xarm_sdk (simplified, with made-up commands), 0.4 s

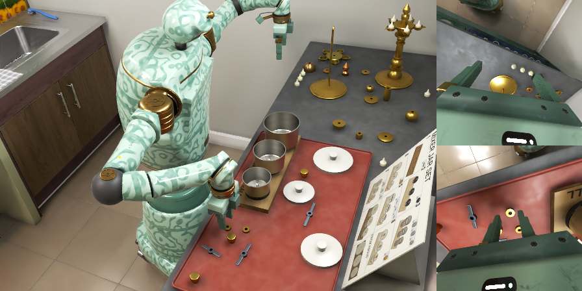R 338 -409 45, -1 0 -100, 20 98 0, 36. L 385 384 187, 0 0 -100, 0 100 0, 110. Base. Camera 627 -1250 1061, -25 73 -63, 96 25 -9
right.set_servo_cartesian([338.3, -408.6, 45.1, -179.9, -0.6, 168.3])
right.set_gripper_position(277)
left.set_servo_cartesian([384.8, 383.9, 187.4, -179.9, -0.1, -179.9])
left.set_gripper_position(850)
base.move(0.0, 0.0, 0.0)

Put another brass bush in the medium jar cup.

right.set_servo_cartesian([338.8, -408.9, 39.4, -179.9, -0.6, 168.5])
left.set_servo_cartesian([385.0, 383.9, 187.3, -179.9, -0.1, -179.9])
base.move(-0.1, -0.1, 0.0)
